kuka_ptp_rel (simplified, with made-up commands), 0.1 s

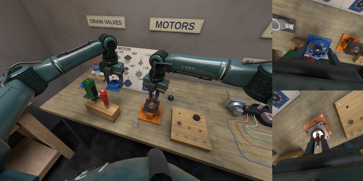R joints 93 12 -96 79 -86 85 -89, 495 -11 132, 0 0 -100, -42 -91 0, 21. L joints 82 37 -71 84 82 -103 38, 527 203 174, 0 0 -100, -13 -99 0, 67. Torso joints 373. Base. Head 10 41. Camera 112 14 509, 74 13 -66, 17 -99 0

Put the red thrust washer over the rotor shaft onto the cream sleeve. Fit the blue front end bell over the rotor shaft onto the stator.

R: PTP_REL {A1 -0.61, A2 -0.06, A3 -0.35, A4 -0.07, A5 -0.50, A6 -0.59, A7 0.04}
R: GRIP(12.1)
L: GRIP(58.0)
